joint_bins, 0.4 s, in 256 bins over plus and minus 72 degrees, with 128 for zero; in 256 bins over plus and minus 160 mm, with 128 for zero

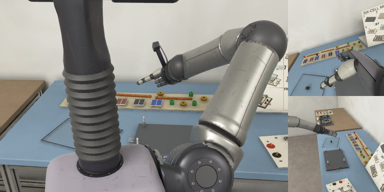R joints 146 41 16 103 56 12 -16, 624 -196 236, 52 70 -49, 67 -69 -27, 81, tips 13 -10 103, 18 89 104, 3 90 105, -11 90 102. Torso joints 794. Base. Camera -374 5 694, 88 -16 -45, -20 -98 -5

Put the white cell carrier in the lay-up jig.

125 131 125 125 165 172 96 255 128 128 128 128 128 128 128 128 128 128 128 128 127 128 128 128
